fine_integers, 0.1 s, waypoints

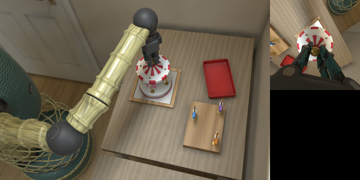R 823 -84 221, 0 0 -100, -27 96 0, 25. Camera 816 -785 1177, -7 51 -86, 98 -11 -15
82345,-8432,22090,4340,-31078,42,2454

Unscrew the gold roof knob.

82362,-8556,22105,4319,-31080,-20,3670
